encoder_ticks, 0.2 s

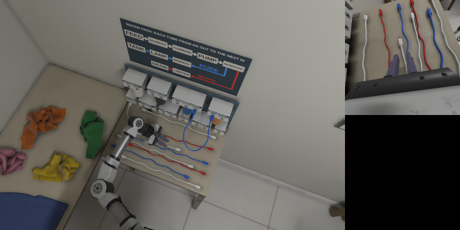R joints -63 77 80 81 60 90 78, 763 78 57, -9 -70 -71, -99 13 0, 19. Torso joints 547. Base. Camera 302 -85 1535, 39 10 -91, 24 -97 -1
1327,2924,2953,2974,2732,3069,2938,19,547,0,0,2048

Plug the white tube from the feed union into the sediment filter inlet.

1332,2920,2955,2972,2735,3069,2948,19,547,0,0,2048
